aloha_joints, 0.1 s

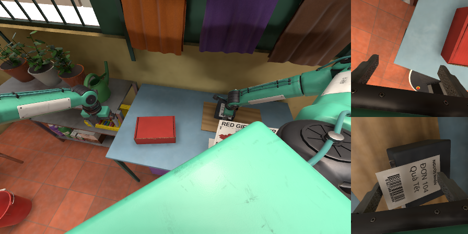R joints 77 82 -122 104 43 -47 9, 433 -589 89, 24 -28 -93, 62 -69 37, 99. L joints 94 17 -123 81 99 -59 33, 635 81 185, 0 1 -100, -47 -88 -1, 110. Torso joints 809. Base. Head -30 54. Camera 119 -39 790, 51 -29 -81, -50 -87 0
[1.634, 0.297, -2.145, 1.421, 1.722, -1.036, 0.577, 1.00, 1.337, 1.431, -2.134, 1.822, 0.754, -0.814, 0.156, 0.90, 0.809, 0.000, 0.000, 0.000, -0.521, 0.944]

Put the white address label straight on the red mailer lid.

[1.634, 0.297, -2.146, 1.422, 1.722, -1.036, 0.578, 1.00, 1.350, 1.454, -2.123, 1.842, 0.760, -0.822, 0.139, 0.87, 0.809, 0.000, 0.000, 0.000, -0.521, 0.943]
